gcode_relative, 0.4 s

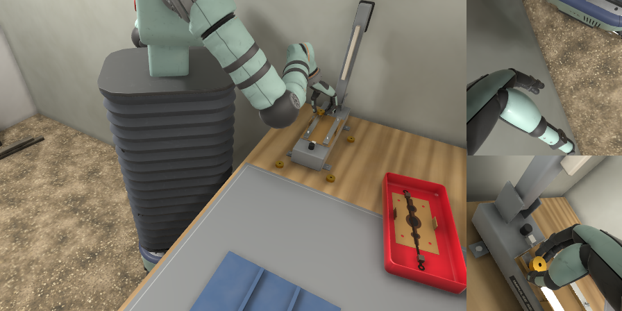R 451 -96 841, 1 0 -100, 94 -35 1, 23, tips 13 21 105, 20 57 105, 6 57 105. L -102 383 500, -68 30 -67, -70 0 71, 81, tips 13 10 103, 18 -89 104, 3 -89 105. Base. Camera -2 -906 1366, 15 75 -64, 98 -17 3

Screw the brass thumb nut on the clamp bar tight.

T1 G91 G1 X-0.7 Y-0.2 Z-0.2 A0.1 B0.3 C47.6 S27.1
T1 M100 (thumb) 0.1 -0.9 0.0
T1 M100 (index) 0.0 0.9 0.0
T2 G91 G1 X-0.1 Y-0.6 Z0.5
